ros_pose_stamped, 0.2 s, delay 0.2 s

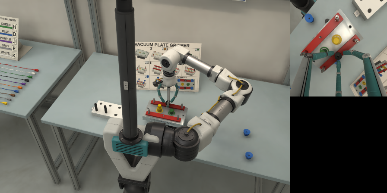R 489 -72 115, 0 0 -100, 98 19 0, 36, tips 0 -24 200, 21 12 200, -21 12 200. Base. Camera -662 -225 1246, 71 17 -68, 22 -98 -2
pose: {position: {x: 0.4890, y: -0.0722, z: 0.1152}, orientation: {x: 0.635, y: 0.773, z: 0.002, w: 0.002}}
gripper: {position: 0.0357}
thumb: {thumb_x: 0.0000, thumb_y: -0.0244, thumb_z: 0.1998}
index: {index_x: 0.0209, index_y: 0.0119, index_z: 0.1997}
middle: {middle_x: -0.0210, middle_y: 0.0122, middle_z: 0.1997}
base: {forward: 0.0000, left: 0.0000, turn_left: 0.000}

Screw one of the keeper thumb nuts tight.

pose: {position: {x: 0.4887, y: -0.0717, z: 0.1160}, orientation: {x: 0.300, y: 0.954, z: 0.002, w: 0.000}}
gripper: {position: 0.0184}
thumb: {thumb_x: 0.0000, thumb_y: -0.0145, thumb_z: 0.1998}
index: {index_x: 0.0132, index_y: 0.0072, index_z: 0.1997}
middle: {middle_x: -0.0126, middle_y: 0.0073, middle_z: 0.1997}
base: {forward: 0.0000, left: -0.0001, turn_left: 0.000}
